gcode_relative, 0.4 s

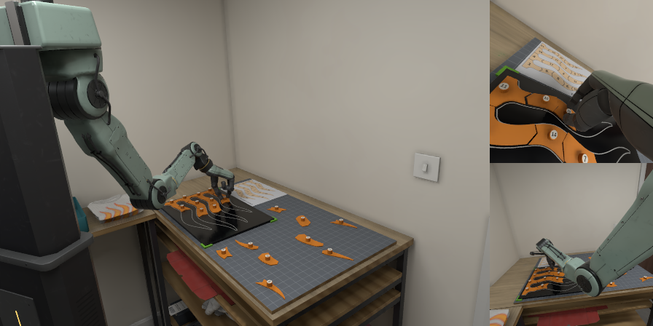R 740 -23 45, 2 -2 -100, 69 -72 3, 5, tips 19 39 149, 22 71 150, 8 54 78, -14 50 70. Base. Camera -531 -688 628, 88 38 -29, 38 -92 -7

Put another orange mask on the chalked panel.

G91 G1 X0.0 Y0.0 Z0.0 A0.0 B0.0 C0.0 S9.2
M100 (thumb) -0.1 -2.6 0.0
M100 (index) -0.8 3.9 -0.1
M100 (middle) 0.0 -1.0 2.7
M100 (ring) 0.0 -0.5 3.1
